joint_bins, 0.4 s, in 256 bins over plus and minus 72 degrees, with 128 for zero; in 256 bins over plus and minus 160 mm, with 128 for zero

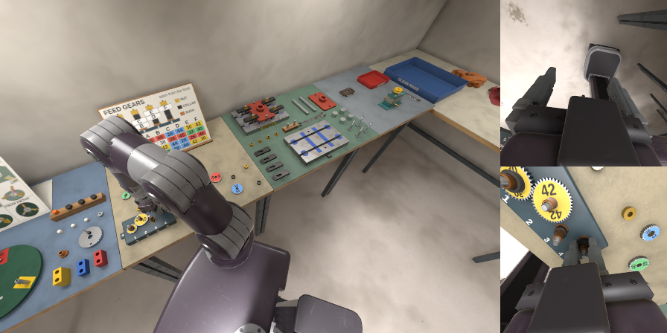R joints 13 34 38 89 0 18 -39, 422 -272 58, 0 0 -100, 44 -90 0, 20. L joints 18 17 5 126 0 32 -18, 356 284 237, 0 0 -100, 0 -100 0, 94. Torso joints 820. Base. Head -72 54. Camera -36 -69 826, 18 -55 -81, -95 -30 0

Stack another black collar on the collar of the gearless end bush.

128 128 128 128 128 128 128 94 128 128 128 128 128 128 128 255 128 128 128 128 128 128
